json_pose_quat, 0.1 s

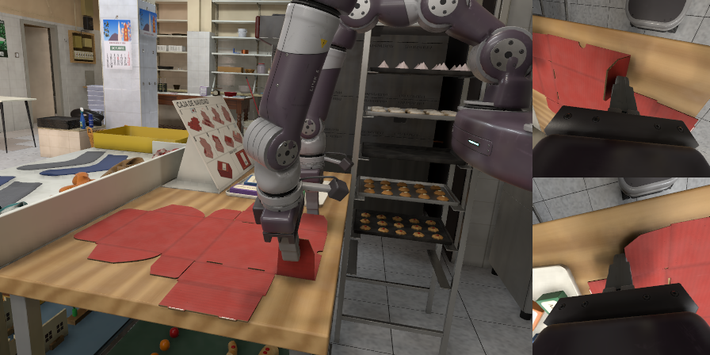R 417 -219 15, -10 -1 -99, 0 100 -1, 0. L 419 103 53, -10 -41 -91, 0 91 -41, 0. Base. Camera 325 735 347, 22 -94 -25, -97 -23 4
{"right": {"position": [0.417, -0.219, 0.015], "rotation": [0.052, -0.001, -0.999, 0.003], "gripper": 0.000}, "left": {"position": [0.419, 0.103, 0.053], "rotation": [0.050, -0.011, -0.976, 0.211], "gripper": 0.000}, "base": [0.000, 0.000, 0.000]}

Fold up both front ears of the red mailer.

{"right": {"rotation": [0.052, 0.000, -0.999, 0.002]}, "left": {"position": [0.419, 0.074, 0.049], "rotation": [0.051, -0.011, -0.976, 0.214]}}
